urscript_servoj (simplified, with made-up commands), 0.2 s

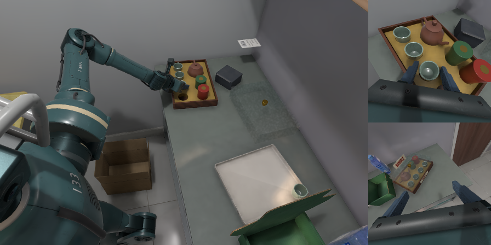R joints -8 89 26 132 -114 65 45, 455 -351 934, 77 2 -63, 3 -100 1, 110. L joints 69 111 -107 103 -161 37 101, 282 714 706, 42 64 -64, 83 -55 0, 55. Torso joints 217. Base. Camera 333 -112 1479, -2 61 -79, 100 7 2
right: servoj([-0.1443, 1.5510, 0.4453, 2.3051, -1.9812, 1.1431, 0.7806])
right: rq_move(0)
left: servoj([1.2117, 1.9407, -1.8647, 1.8026, -2.8038, 0.6452, 1.7601])
left: rq_move(129)
set_torso([0.217])
set_base([0.000, 0.000, 0.0000])

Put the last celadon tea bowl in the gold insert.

right: servoj([-0.1438, 1.5485, 0.4460, 2.3054, -1.9815, 1.1446, 0.7789])
left: servoj([1.2015, 1.9568, -1.8383, 1.8158, -2.7791, 0.6480, 1.7326])
left: rq_move(115)
